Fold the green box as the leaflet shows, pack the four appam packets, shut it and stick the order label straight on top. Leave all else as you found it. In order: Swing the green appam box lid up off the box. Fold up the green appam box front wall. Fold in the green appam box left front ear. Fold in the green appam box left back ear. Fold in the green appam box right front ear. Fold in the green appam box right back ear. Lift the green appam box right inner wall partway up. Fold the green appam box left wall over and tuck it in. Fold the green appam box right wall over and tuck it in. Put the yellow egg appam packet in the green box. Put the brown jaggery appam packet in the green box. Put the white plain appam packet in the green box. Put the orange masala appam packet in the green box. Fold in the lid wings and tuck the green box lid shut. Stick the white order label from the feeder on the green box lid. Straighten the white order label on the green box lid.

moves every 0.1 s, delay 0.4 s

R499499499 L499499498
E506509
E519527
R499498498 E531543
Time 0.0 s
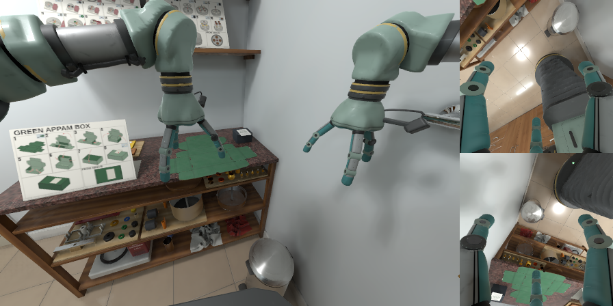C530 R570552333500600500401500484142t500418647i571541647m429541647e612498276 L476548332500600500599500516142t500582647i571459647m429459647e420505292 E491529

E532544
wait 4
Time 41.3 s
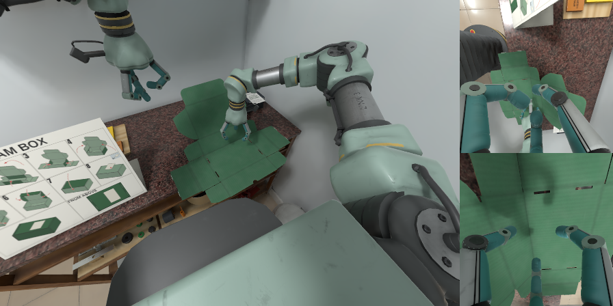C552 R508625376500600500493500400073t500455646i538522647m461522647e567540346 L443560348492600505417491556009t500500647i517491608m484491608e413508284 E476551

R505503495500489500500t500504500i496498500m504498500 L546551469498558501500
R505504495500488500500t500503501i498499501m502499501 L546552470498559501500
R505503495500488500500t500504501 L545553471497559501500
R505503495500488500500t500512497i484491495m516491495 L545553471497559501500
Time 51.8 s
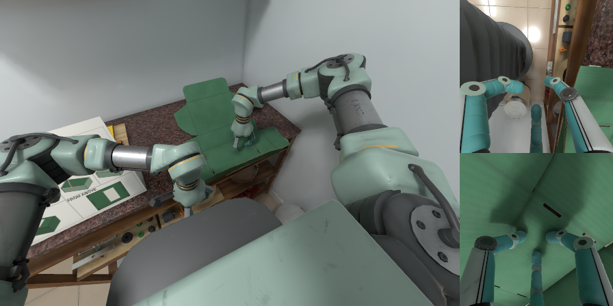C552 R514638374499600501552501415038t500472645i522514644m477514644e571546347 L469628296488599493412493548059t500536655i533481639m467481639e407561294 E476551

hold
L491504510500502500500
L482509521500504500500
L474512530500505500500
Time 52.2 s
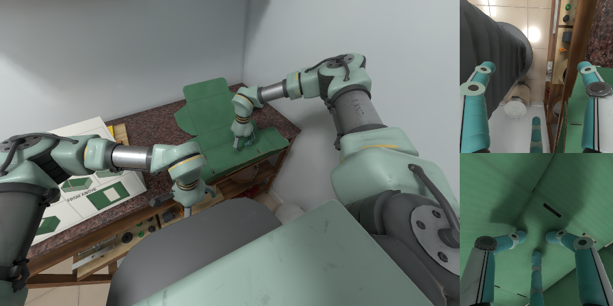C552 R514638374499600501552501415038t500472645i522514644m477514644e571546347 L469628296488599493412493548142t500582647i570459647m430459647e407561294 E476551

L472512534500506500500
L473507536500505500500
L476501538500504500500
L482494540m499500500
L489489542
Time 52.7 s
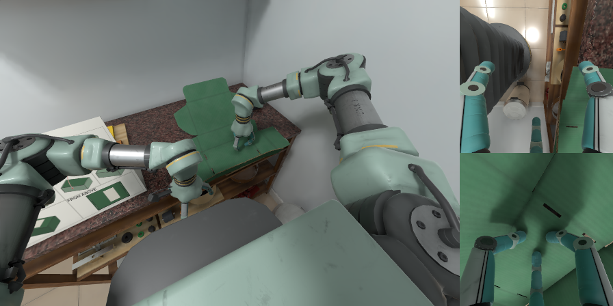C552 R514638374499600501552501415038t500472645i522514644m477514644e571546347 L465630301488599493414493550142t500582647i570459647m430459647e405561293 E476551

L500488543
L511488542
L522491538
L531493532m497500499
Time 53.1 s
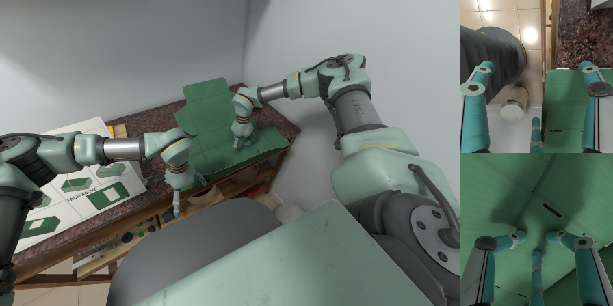C552 R514638374499600501552501415038t500472645i522514644m477514644e571546347 L458632313488599493416493555142t500582647i570459647m430459647e402559291 E476551

L538498522
L542501512
L544506501
L542508492m497499498
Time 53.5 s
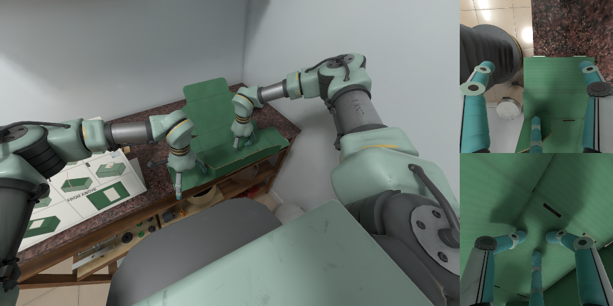C552 R514638374499600501552501415038t500472645i522514644m477514644e571546347 L459629326487599493417493555142t500582647i570459647m431459647e408555295 E476551

L530507491m497498498
L517504493
Lm498497499
L498499499
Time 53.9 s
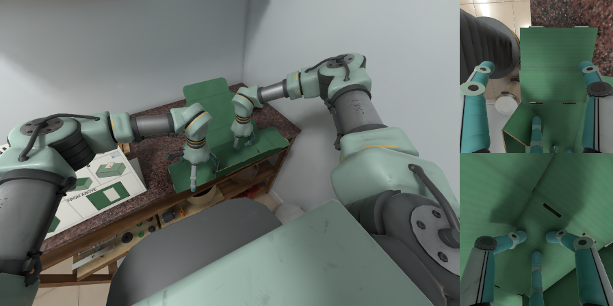C552 R514638374499600501552501415038t500472645i522514644m477514644e571546347 L471629331487599493417493555142t500582647i570459647m430461647e420556300 E476551

L480495503m500498500
L459491507
L441491503m502499501
L433493497499499501500
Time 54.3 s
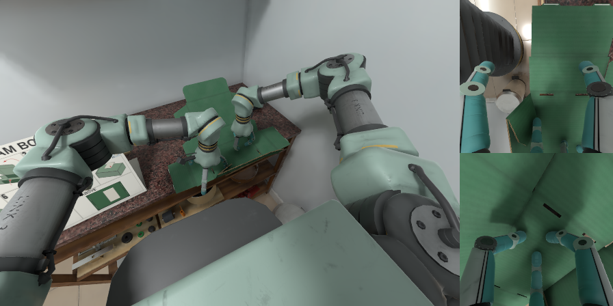C552 R514638374499600501552501415038t500472645i522514644m477514644e571546347 L479630329487599494416493555142t500582647i570459647m427460646e425558301 E476551

L431497500498498504500m502501501
L432500509497496506500
L434502521496495508500
L437502530495495508500
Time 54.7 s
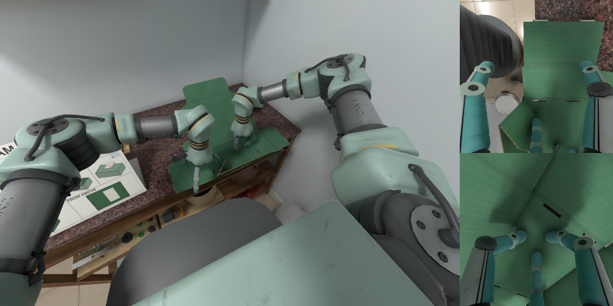C552 R514638374499600501552501415038t500472645i522514644m477514644e570546347 L470629331488599494416493554142t500582647i570459647m427458646e418556299 E476551

L442503539496495507500
L449504547498496505500
L457505551500497502500
L464506553501498499500
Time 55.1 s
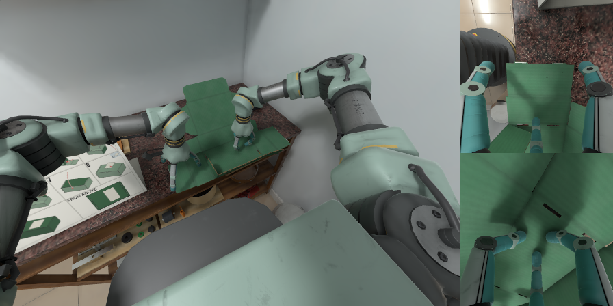C552 R514638374499600501552501415038t500472645i522514644m477514644e571546347 L449629333483598491415490552142t500582647i570459647m429459647e407553294 E476551

L483508544503499496500
L506511529506500492500
L524509508507500492500
L532505489506499493500
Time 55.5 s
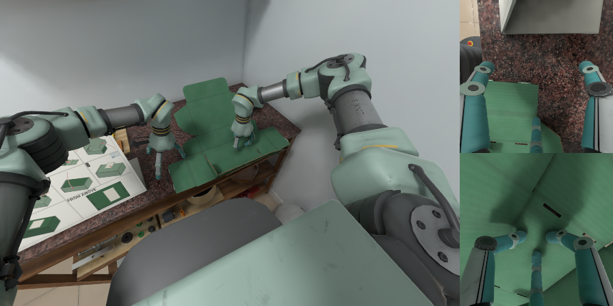C552 R514638374499600501552501415038t500472645i522514644m477514644e571546347 L432630346478597486413487548142t500582647i570459647m429459647e410553296 E476551

L531496477504496496500
L529488470502493498500
L530481471500490499500
L531478474500488499500m500499499
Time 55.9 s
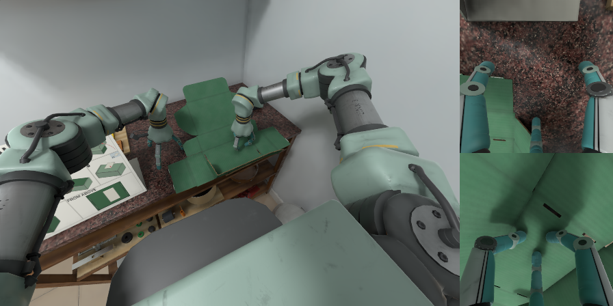C552 R514638374499600501552501415038t500472645i522514644m477514644e571546346 L430633357484598490412491547142t500582647i570459647m429459647e416557298 E476551

L535479480499487499500
L538481486500487500500m500498499
L541485495500489500500
L543490503500491500500m499498499
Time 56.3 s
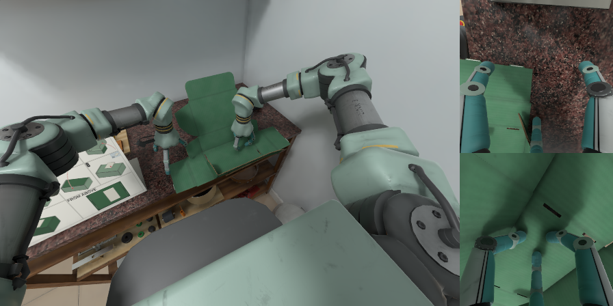C552 R514638374499600501552501415038t500472645i522514644m477514644e571546346 L439631350488599492409492541142t500582647i570459647m429460647e410555296 E476551

L542497512500494500500m498498499
L538503520
L531511527m498497499
L523517531m498497499
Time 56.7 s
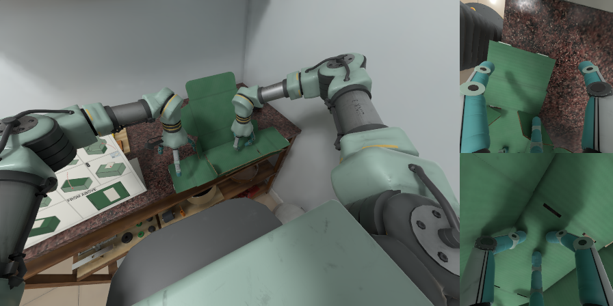C552 R514638374499600501552501415038t500472645i522514644m477514644e571546347 L451625345490599491404493528142t500582647i570459647m430460647e413553297 E476551

L515517526
Lm497499499
hold
hold
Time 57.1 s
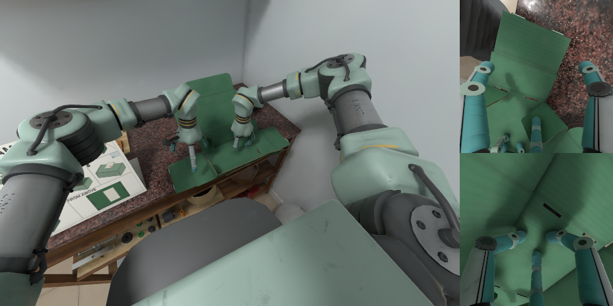C552 R514638374499600501552501415038t500472645i522514644m477514644e571546347 L463625350490599490403493523142t500582647i570459647m430459647e425554302 E476551

L495495492m499501500
L490487481m499501500
L481483473e457491490
L474482469m500501500
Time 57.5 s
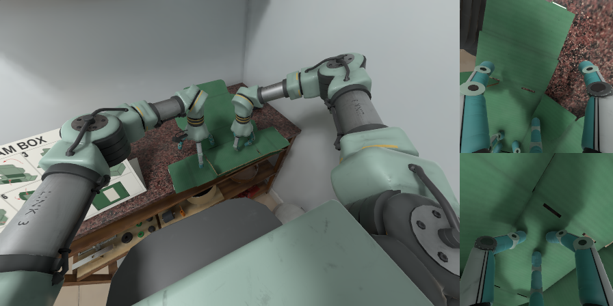C552 R514638374499600501552501415038t500472645i522514644m477514644e571546346 L466630356490599490403493523142t500582647i570459647m429457646e435557304 E476551

R503499496499501499500 L467487470m500501501
R504487493499502499500 L463491473499501500500m501501501
R505474491499504499500 L469495480
R504462491500505500500i503502501 L480497487
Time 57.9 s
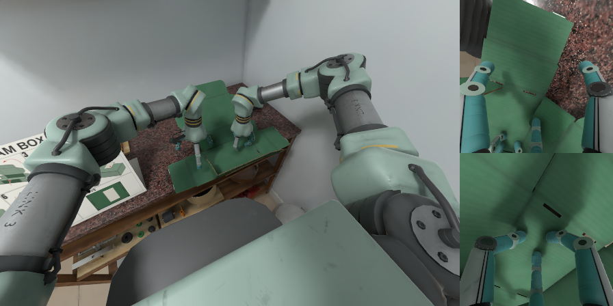C552 R514638374499600501552501415038t500472645i522514644m477514644e571546346 L464627352490599491403492523142t500582647i570459647m428458646e428555302 E476551

R503456490500505500500t500498500i502501500m498501500
R503456490500505500500
R502465492500504500500
R501478495
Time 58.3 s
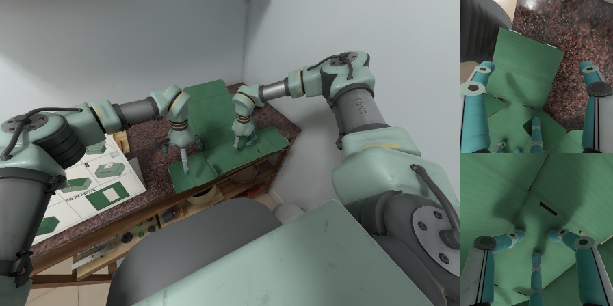C552 R515636372500600500551500414046t500468646i527516646m473515646e572544345 L454624344490599491403493524142t500582647i570459647m428459647e414553297 E476551

hold
hold
hold
hold
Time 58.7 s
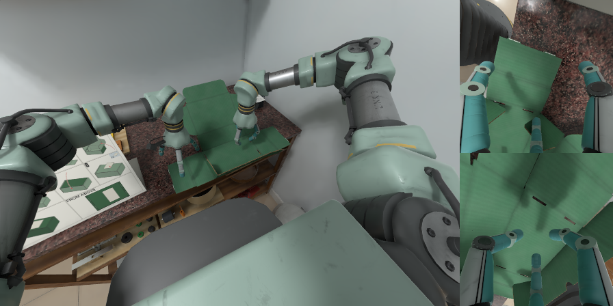C552 R516623370500600500546501411050t500467646i528517646m471516646e576537343 L452623342490599490403493524142t500582647i570459647m428459647e411552296 E476551

hold
L499498498
L499498497
hold
hold
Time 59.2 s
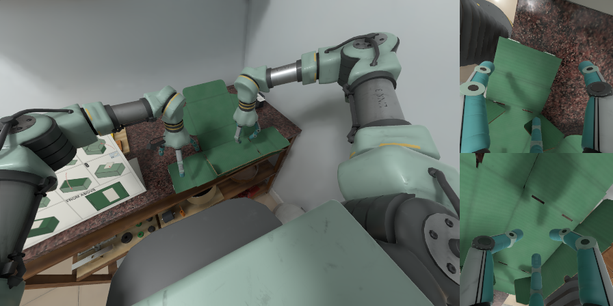C552 R516621370500600500545500411050t500467646i528517646m471516646e577536343 L452624342490599490403493524142t500582647i570459647m428459647e412552296 E476551

hold
R515495505500498500500t500494500i506503500m494503500 L500488499t500494500i495503500m506503500
R530491512500496500500t500485500i513507500m487508500 L500478498500501499500t500488500i490506500m511506500
R544489519500495500500t500478500i520511500m481511500 L503471498501506499500t500489500i490506500
R549490521500494500500t500475500i523513500m478513500 L506471497501511498500t500491499i491505499m508505499
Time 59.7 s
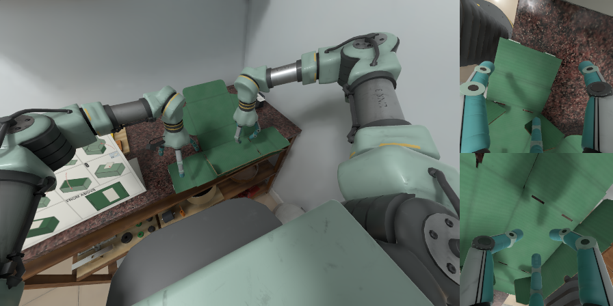C552 R516621370500600500545500411050t500467646i528517646m471516646e577536343 L452623342490599490403493524142t500582647i570459647m428459647e411552296 E476551

R550494523499493500500t500475500i524514500m476514500 L509477496501518497500t500494500i491505500m509505500
R549498526498492501500t500481500i519511500m481511500 L510484496501522496500t500495500i490506500m509505500
R548502528497492501500t500489500 L511489496501524496500t500494500i490506500m510506500
R548505528497492501500t500494500 L511491495502525496500t500493500i490506500m509505500
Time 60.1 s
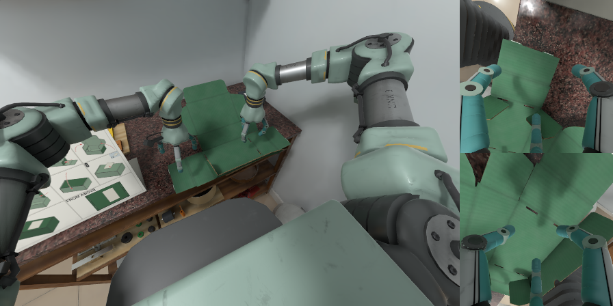C552 R525619374500600500549500413085t500448647i543525647m457525647e582535341 L452618342490599491404493527124t500570647i560465647m439465647e411549295 E476551

R547509528497492501500 L512491496502525496500t500492500i490506500m509506500
R544514526497493501500t500499500 L512491495502525496500t500492500i496502500m509505500
R532526520498495501500 L512491495502525496500t500492500i496502500m504502500
R518536514 L512492495502525496500t500492500i497502500m504502500
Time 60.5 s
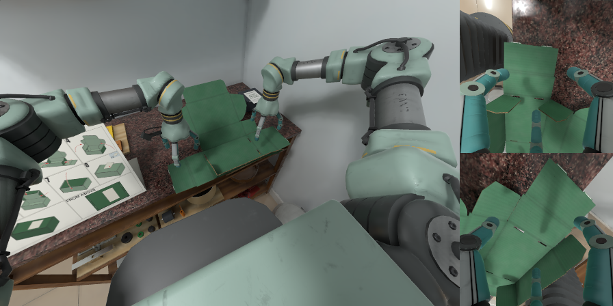C552 R540619382499600497556499417134t500425647i566538647m435538647e590536338 L455613341492600494412496548101t500562647i548472647m450471647e410545295 E476551

R506538506500498500500 L514493498502525495500t500492500
R501532502500499500500 L516494502502524496500t500498500i493504499m508505499
R500525498 L520497509501519497500t500487498i480511495m520512495
R500521495 L523500515501513498500t500495499i495503499m505503499
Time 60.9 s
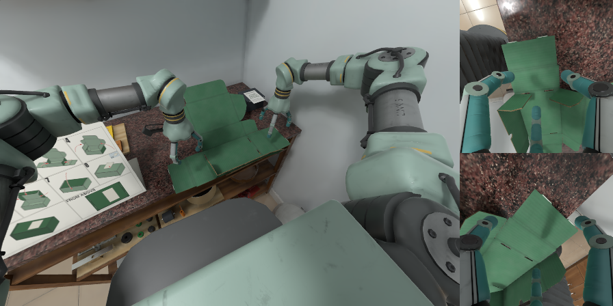C552 R553624390497600494561497421136t500424647i566538647m434538647e591540337 L459610340495600498428498570083t500552647i542476647m458476647e410543295 E476551

R501514492 L525503520t500499500i506497501m494496501
R500508489 L523504521t500505501
R495502488 L516503516i507496501
R488500487i499500500
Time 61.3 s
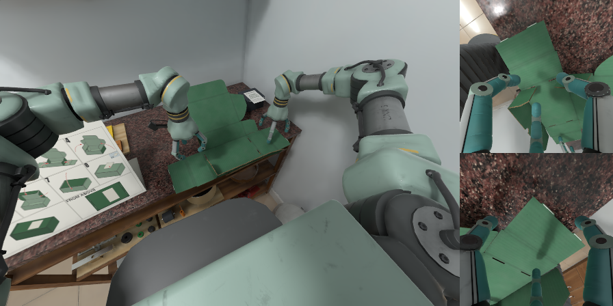C552 R554635391497600493562496422136t500424647i566538647m434538647e589547339 L465609342499600500447500585056t500542646i529483644m471484645e411542295 E476551

R480500487500500500500 L503500502
R474499488500499500500i497500500
R470499488500498500500t500501500i497500500
R468499488
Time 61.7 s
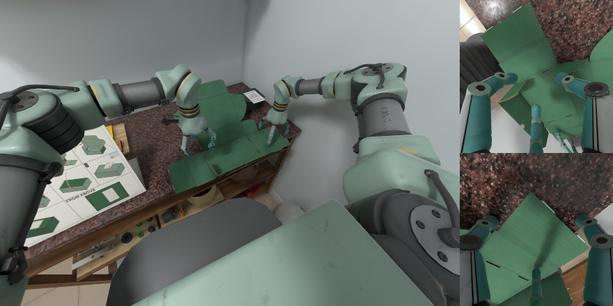C552 R553638389498600494563497422138t500423647i568538646m434538647e590549338 L471610348500600500451500587072t500545647i538478646m462478647e420543299 E476551

R467499488499497500500t500501500
R468499489i498499501
R468499489499497500500
R469499489
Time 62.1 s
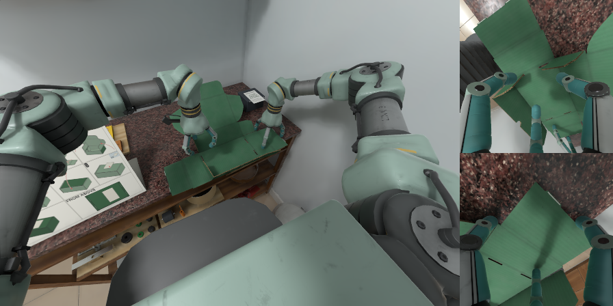C552 R546638386498600494563497422137t500424647i566539646m434538647e589548339 L472611349500600500450500587073t500545647i539478646m462478647e421543299 E476551

R476499491
R484498494
R494494500
R503486504i498498501
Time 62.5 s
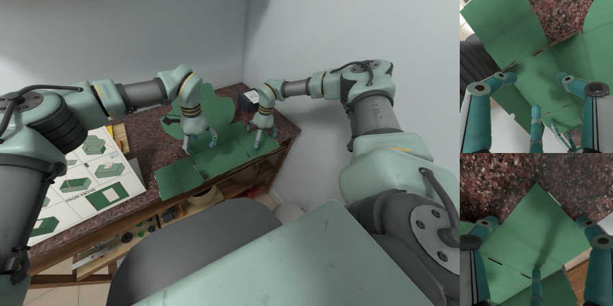C552 R536638383498600494565497424136t500424647i566539646m434538647e584548341 L472611349500600500450500587073t500545647i539478646m462478647e421543299 E476551

R512467502i499499501
R521450494501503500500i501500500
R530445478503513498500
R537451462506524495500
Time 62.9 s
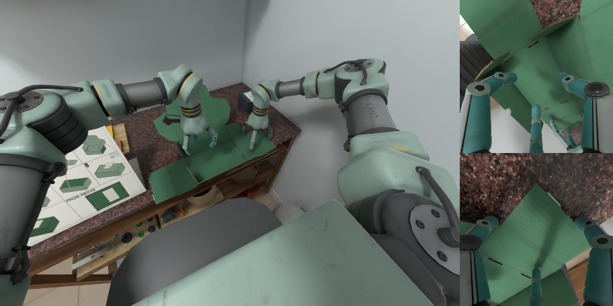C552 R532637382498600493566496425135t500424647i565538647m434538647e581548343 L472611349500600500450500587073t500545647i539478646m462478647e422543299 E476551

R541463449507534493500
R543472441509541492500t500499500e557499462
R544477438510545492500e553506461
R541480440510544492500
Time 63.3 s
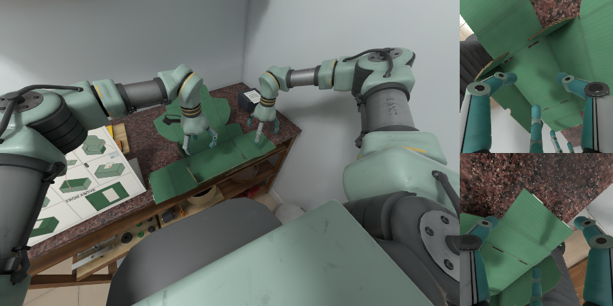C552 R539624380498600495561497420135t500424647i565538647m434538647e587541339 L472611348500600500450500587073t500545647i539478646m462478647e422543299 E476551

R530486456507533494500
R517491474504519496500
R506496489
hold
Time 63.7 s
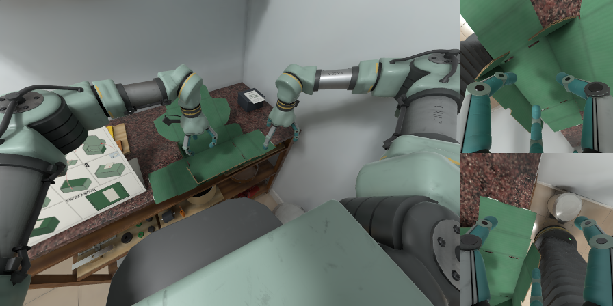C552 R552616363506600504522503403136t500423647i565538647m434538647e606539328 L472611349500600500450500587073t500545647i539478646m462478647e421544299 E476551

hold
hold
R501507498t500496500i504502500m496502500e498498503 L501517498
R501515498t500495500i506503500m495503500 L501537499
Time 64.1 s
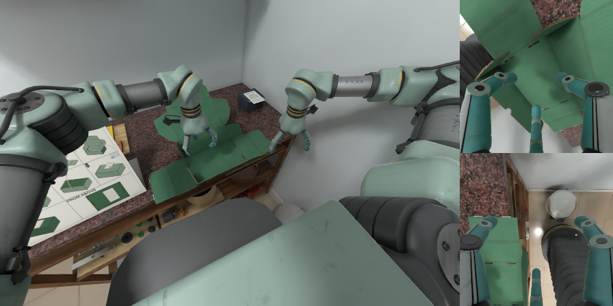C552 R558613355511599507500508400136t500423647i565538647m434538647e614541321 L472611349500600500450500587073t500545647i539478646m462478647e421544300 E476551

R501523498500501500500 L501554499500501500500
R501526498t500498500 L501560499
R501527498 L501556499
R501526497 L501548499
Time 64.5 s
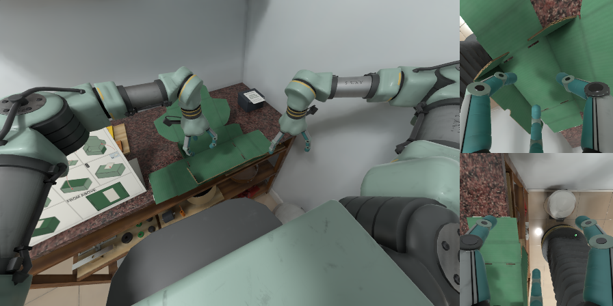C552 R558615354512599507500507400142t500421647i568539647m432539647e614541321 L472614349500600500450500587073t500545647i539478646m462477647e421545300 E476551

R501526497 L501537498
R500525499 L500528498
R493522509 L500518498
R484517520
